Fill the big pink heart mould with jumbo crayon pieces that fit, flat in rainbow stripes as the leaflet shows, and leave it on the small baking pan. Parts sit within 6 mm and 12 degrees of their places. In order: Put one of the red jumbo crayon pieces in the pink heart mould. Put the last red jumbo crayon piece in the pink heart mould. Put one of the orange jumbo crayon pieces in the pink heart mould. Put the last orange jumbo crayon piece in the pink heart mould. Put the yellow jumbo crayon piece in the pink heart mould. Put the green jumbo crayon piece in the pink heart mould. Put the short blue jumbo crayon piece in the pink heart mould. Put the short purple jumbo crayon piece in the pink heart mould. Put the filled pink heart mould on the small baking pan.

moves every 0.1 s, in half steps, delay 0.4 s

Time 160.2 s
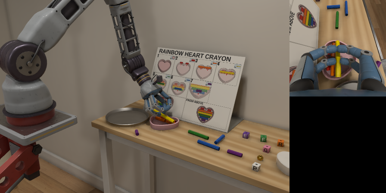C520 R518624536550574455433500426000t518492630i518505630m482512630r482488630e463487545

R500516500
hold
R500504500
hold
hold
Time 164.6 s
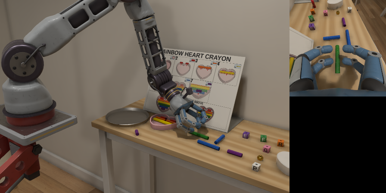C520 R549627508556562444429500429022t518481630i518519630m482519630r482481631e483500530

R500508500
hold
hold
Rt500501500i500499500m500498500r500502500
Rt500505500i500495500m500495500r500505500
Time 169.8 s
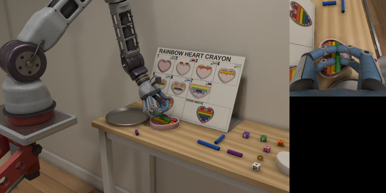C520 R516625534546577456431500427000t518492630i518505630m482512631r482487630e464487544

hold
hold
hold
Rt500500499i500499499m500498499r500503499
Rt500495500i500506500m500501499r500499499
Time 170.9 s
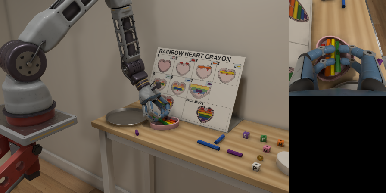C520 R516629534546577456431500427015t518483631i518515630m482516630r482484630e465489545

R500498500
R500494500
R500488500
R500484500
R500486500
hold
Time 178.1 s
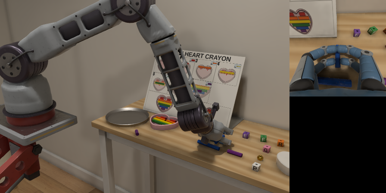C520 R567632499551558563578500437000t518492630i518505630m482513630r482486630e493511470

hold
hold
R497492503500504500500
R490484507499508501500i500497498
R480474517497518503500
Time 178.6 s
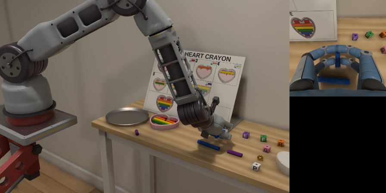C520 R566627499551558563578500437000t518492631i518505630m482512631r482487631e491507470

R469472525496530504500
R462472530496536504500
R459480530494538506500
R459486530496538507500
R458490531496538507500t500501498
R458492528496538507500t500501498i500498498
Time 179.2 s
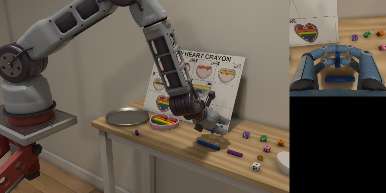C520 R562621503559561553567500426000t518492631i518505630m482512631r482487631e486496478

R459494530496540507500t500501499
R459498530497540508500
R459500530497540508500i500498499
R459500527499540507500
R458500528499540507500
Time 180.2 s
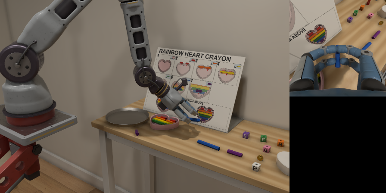C520 R542618515571570506508500400000t518492630i518505630m482512631r482487631e475482507

R458502528501540510500
R458504528503540508500
R456504527503538508500
R456504527503538508500
R456504527503538508500
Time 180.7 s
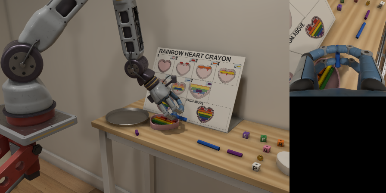C520 R530619522562576482471501404000t518492630i518505630m482512631r482487631e467479525

R460508525504536507500
R466508520504530507500
R479510513504520504500
R490508507501510501500
R496510501
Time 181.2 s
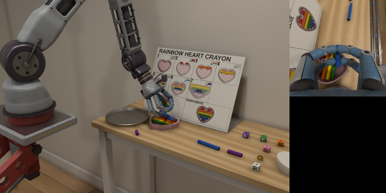C520 R518620529548581465441500419000t518492630i518505630m482512631r482487631e462480535

R499508499
hold
hold
hold
R500504500500502500500
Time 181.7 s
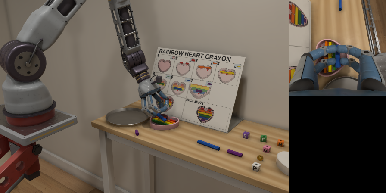C520 R514622531541582461431500427000t518492630i518505630m482512631r482487631e462481537

R499508499
R499514499
R499518499
R500522500
R500520500
R501514501
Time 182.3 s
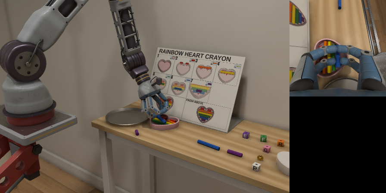C520 R514624531541582461431500428000t518492630i518505630m482512631r482487631e463483538

R501508501
R500504500
Ri500497499
hold
hold
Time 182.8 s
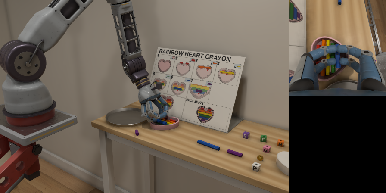C520 R514628531541582461431500428000t518492630i518505630m482512631r482487631e465486539

Rt500501500i500499499m500498499r500502499
Rt500496500i500506500m500501499r500499499
Rt500490501i500513500m500506500r500495500
Rt500489501i500514500m500507500r500494500
Ri500510501
hold
Rt500500499
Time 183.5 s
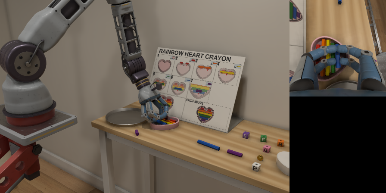C520 R514629531541582461431500428001t518490630i518507630m482512630r482487630e466486540

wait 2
R500496500
R500490500
R500484500
R500484500
hold
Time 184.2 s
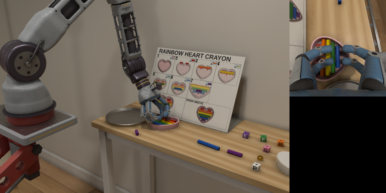C520 R514629531541582461431500428022t518481630i518519631m482519631r482481631e465486540

hold
hold
R497494497499504499500
R490488493496508496500
R479482484492516492500
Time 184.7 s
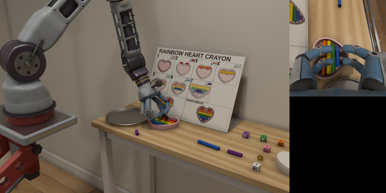C520 R514626531541582461431500428022t518481630i518519631m482519631r482481631e464484538

R468482476487524490500
R460484469484532490500
R459490467484534490500
R456496465486536491500
R455500463489538494500
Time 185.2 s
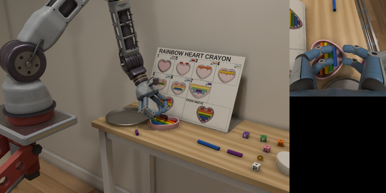C520 R510622527540578452424500435022t518481630i518519631m482519631r482481631e462483540

R455506463494538497500
R455512463497538500500
R460522466500534500500
R468528473501528501500
R480526483501516501500
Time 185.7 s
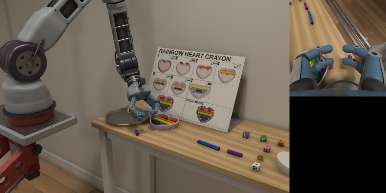C520 R498621518527570434407500463022t518481630i518519631m482519631r482481631e462485544

R493518493501508501500
R499512499
R500508500
hold
hold
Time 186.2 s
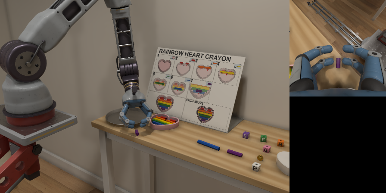C520 R491626512513571430402500481022t518481630i518519631m482519631r482481631e466489543

hold
R499508504500504500500
R499514507500508500500
R500516506500508500500
R499514501
R500514500
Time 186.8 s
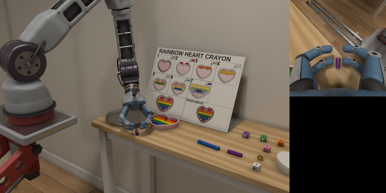C520 R491628512512571431402500483022t518481630i518519631m482519631r482481631e467490544

R500516500
R500512500
R500508500
hold
R500502500
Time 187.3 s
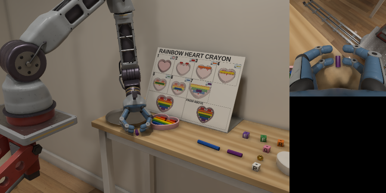C520 R490632513509571430401500487022t518481630i518519631m482519631r482481631e470495546

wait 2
Rt500504500i500496499m500497500r500503500
Rt500505500i500495499m500495500r500505500
Rt500505500i500495500
Rt500503500i500495500m500495500r500504500
Rt500503500i500496500m500496500r500504500
Ri500495500m500496500r500504500
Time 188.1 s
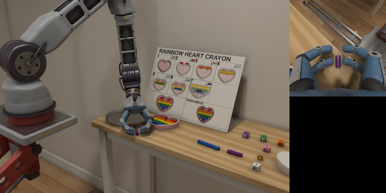C520 R490633513509571430401500487019t518483630i518518631m482518630r482482630e470495546

Rt500503500i500495500m500501500r500499500
Rt500503500i500495500m500501500r500499500
Rt500504500i500495500
Rt500504500i500496500
Rt500504500i500497500
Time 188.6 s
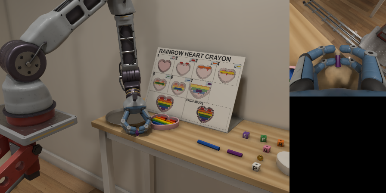C520 R490633513509571430401500487008t518488630i518511630m482513630r482487630e470495546

Rt500504500
Rt500500499i500497498m500498499r500502499
Rt500500498i500496497m500497499r500503499
R500498500t500501498i500495497m500496499r500504499
R500490500
R500480500
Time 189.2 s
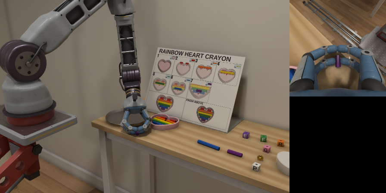C520 R490633513509571430401500487000t518493631i518506631m482514630r482486630e470496546

R500468500
R500470500
R500482500
hold
hold
R504490501500496500500
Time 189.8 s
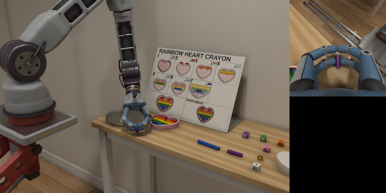C520 R490628513509571430401500487000t518492630i518505630m482513630r482487630e467491544

R511476506500490500500t500501499i500497499
R521464513500480500500
R533460518500472500500
R540468523500466500500
R542480526499462499500
R542492526499460499500
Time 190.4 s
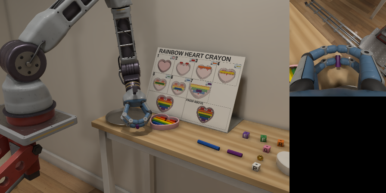C520 R491625513511571431401500484000t518492630i518505630m482513630r482487630e466488543

R542498526500460500500
R542506526500462500500
R541512527500462500500
R537520523500466500500i500498498
R531524520501470499500
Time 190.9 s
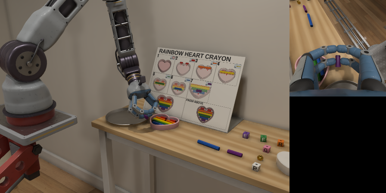C520 R503618520534571438412500452000t518492630i518505631m482513630r482487630e461483542

R521522513501480499500
R508516506
R501510501
R500506500500498500500
R500504500
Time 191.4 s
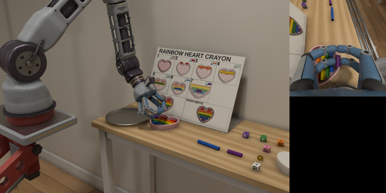C520 R512622526549571449428500430000t518492630i518505630m482513630r482487630e463486543

R500502500500500500500
hold
hold
R500506500500502500500
R500510500
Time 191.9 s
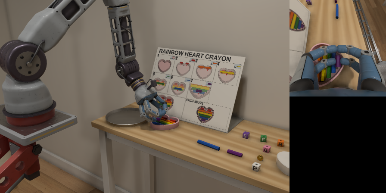C520 R513625526551571452432500427000t518492630i518505630m482513630r482487630e464488544

R500514500500502500500
R500510500
hold
R500502500
hold
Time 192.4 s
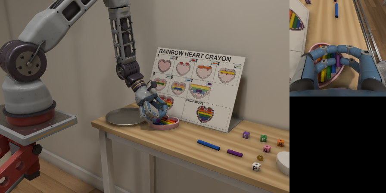C520 R513626526551571451431500428000t518492630i518505630m482513630r482487630e465489545

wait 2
Rt500501500i500498499
Rt500497500i500504500m500500499r500500499
Rt500491501i500511501m500504500r500496500
Rt500489500i500514500m500506500r500494500
hold
Rt500496500
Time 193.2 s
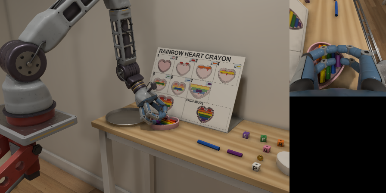C520 R513627526551571451431500428000t518492630i518505630m482513630r482487630e466490545

hold
hold
R500498500t500501500
R500494500
R500490500
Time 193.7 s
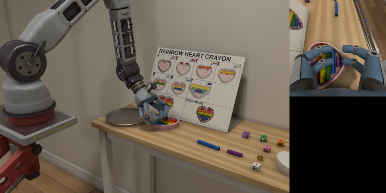C520 R513627526551571451431500428023t518480631i518519630m482519630r482481630e466490545

R500486500
R500486500
R500490500
hold
hold
hold
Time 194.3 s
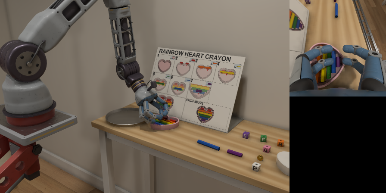C520 R513625526551571451431500428022t518481631i518519630m482519630r482481630e465489544

R503494506
R506486514
R513476527499500499500
R516472535497498497500
R516478533497498497500
R511486523
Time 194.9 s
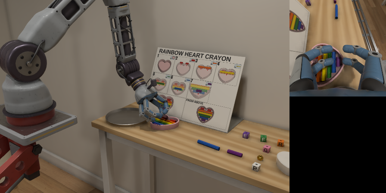C520 R513624527551571451431500428022t518481631i518519630m482519630r482481630e464487544

R506496511
R501502504
hold
hold
hold
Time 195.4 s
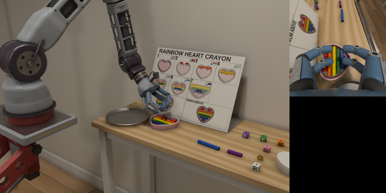C520 R517619534552569450431500427022t518481631i518519630m482519630r482481630e460485545

Rt500498502i500502502m500502502r500498502
Rt500487511i500513511m500513511r500486511
Rt500467518i500533518m500533518r500466518
Rt500456514i500542515m500543515r500457515
Rt500461505i500537506m500538506r500463506
Rt500475499i500526499m500526499r500475499
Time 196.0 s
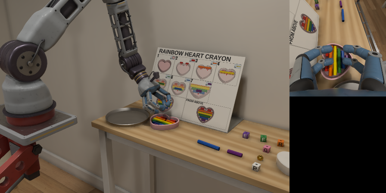C520 R517619534552569450431500427029t518478634i518522634m482522634r482478634e461486546

Rt500488498
Rm500506498
Rr500498499
R500504500t500505500i500496500m500497500r500503500
R500510500t500506500i500495500m500495500r500504500
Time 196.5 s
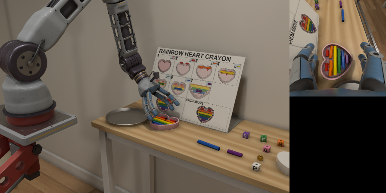C520 R517619534552569450431500427126t518428648i518570648m482571648r482430648e461486546

R499518499r500504500
R499524499t500503500i500496500m500496500r500504500
R500528500t500500501i500499500m500499500r500501500
R500530500t500503501i500493502m500494502r500506502
R500528500t500499499i500500499m500500499r500500499
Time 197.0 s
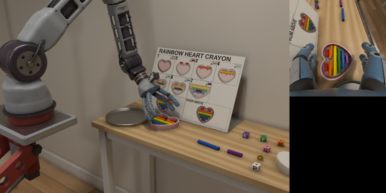C520 R517621534552569450431500427122t518432647i518569647m482569647r482431647e462487546

R500522500t500500499i500501500m500501500r500499500
R500514500t500502500i500496500m500496500r500504500
R500506500t500501499i500500499m500500499r500499499
Rt500502500i500497500m500497500r500502500
Rt500500499i500503499m500502499r500498499
